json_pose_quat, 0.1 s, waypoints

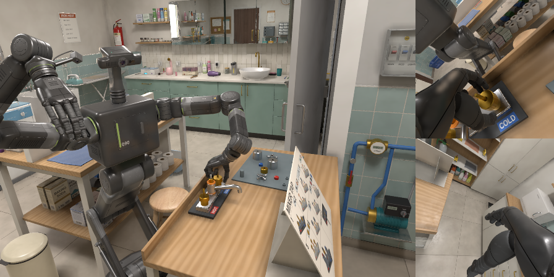R 369 -343 464, 0 0 -100, 100 0 0, 96, tips 15 -12 123, 21 106 124, 4 106 125, -13 107 122, -28 104 102. L 373 213 72, -4 -1 -100, 97 26 -4, 50, tips 15 -14 124, 24 -79 125, 6 -80 125, -10 -41 63, -22 -39 57. Base. Camera 1116 -592 703, -65 66 -37, 72 69 -4
{"right": {"position": [0.369, -0.343, 0.464], "rotation": [0.002, -0.707, -0.707, 0.000], "gripper": 0.096, "thumb": [0.015, -0.012, 0.123], "index": [0.021, 0.106, 0.124], "middle": [0.004, 0.106, 0.125], "ring": [-0.013, 0.107, 0.122], "little": [-0.028, 0.104, 0.102]}, "left": {"position": [0.373, 0.213, 0.072], "rotation": [0.016, -0.609, -0.793, 0.016], "gripper": 0.050, "thumb": [0.015, -0.014, 0.124], "index": [0.024, -0.079, 0.125], "middle": [0.006, -0.080, 0.125], "ring": [-0.010, -0.041, 0.063], "little": [-0.022, -0.039, 0.057]}, "base": [0.000, 0.000, 0.000]}

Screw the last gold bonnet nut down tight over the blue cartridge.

{"right": {"rotation": [0.001, -0.707, -0.707, 0.000]}, "left": {"position": [0.371, 0.215, 0.072], "rotation": [0.006, -0.193, -0.981, 0.020], "ring": [-0.010, -0.041, 0.065], "little": [-0.022, -0.039, 0.059]}}
